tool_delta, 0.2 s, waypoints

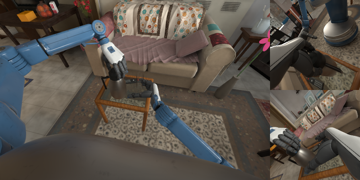R 12 547 481, -82 30 49, 52 1 85, 136, tips 21 -16 175, 30 147 178, 5 149 178, -17 149 173, -40 147 146. L -143 507 582, 0 100 1, -72 -1 70, 84, tips 22 -17 177, 30 -122 178, 6 -123 178, -18 -116 172, -39 -126 155. Camera 764, 0 76 65, 100 0 0

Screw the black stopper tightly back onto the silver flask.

R500500500500500500500t500501501i500502500m500500500r500500500l501500500 L502495488500500470485t502466494i500520499m500512498r500500500l500499500
